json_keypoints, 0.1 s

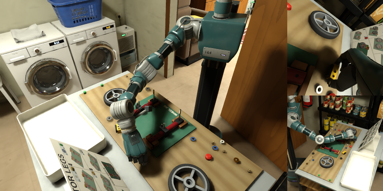R 715 -116 29, 0 0 -100, 59 81 -1, 25, tips 15 18 124, 15 72 125, 6 44 69, -10 40 61, -21 40 55. Base. Camera 1060 118 703, -67 -39 -64, -47 88 -5
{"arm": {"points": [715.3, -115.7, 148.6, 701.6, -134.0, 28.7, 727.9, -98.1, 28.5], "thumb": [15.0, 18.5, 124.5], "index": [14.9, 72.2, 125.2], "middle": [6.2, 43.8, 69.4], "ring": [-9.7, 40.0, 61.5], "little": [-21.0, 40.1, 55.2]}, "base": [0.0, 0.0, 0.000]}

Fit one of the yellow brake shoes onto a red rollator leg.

{"arm": {"points": [715.5, -115.9, 149.8, 706.1, -128.3, 29.8, 723.8, -104.2, 29.7], "thumb": [16.0, 33.3, 122.2], "index": [16.4, 57.6, 122.3], "middle": [6.2, 43.8, 66.4], "ring": [-9.7, 40.0, 58.4], "little": [-21.0, 40.1, 53.2]}}
